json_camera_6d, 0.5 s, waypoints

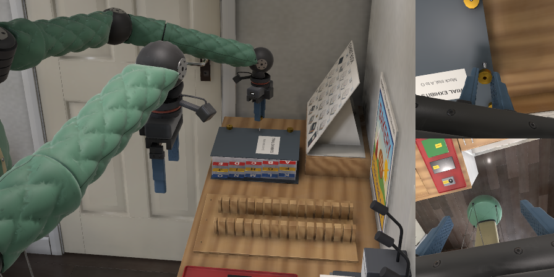R -77 59 1192, 2 89 45, -15 45 -88, 110. L 183 -79 2225, 2 89 45, 53 -39 75, 20. Base. Camera 1081, -2 -89 -46
{"right": {"position": [-0.077, 0.059, 1.192], "rotation": [0.988, 0.049, -0.144, -0.150, 0.451, -0.880], "gripper": 0.110}, "left": {"position": [0.183, -0.079, 2.225], "rotation": [-0.847, -0.227, 0.481, 0.532, -0.394, 0.750], "gripper": 0.020}, "base": [0.000, 0.000, 0.000]}

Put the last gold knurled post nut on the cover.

{"right": {"position": [-0.076, 0.059, 1.192], "rotation": [0.988, 0.049, -0.144, -0.150, 0.451, -0.880], "gripper": 0.110}, "left": {"position": [0.184, -0.064, 2.233], "rotation": [-0.846, -0.228, 0.481, 0.532, -0.394, 0.750], "gripper": 0.000}, "base": [0.000, 0.000, 0.000]}
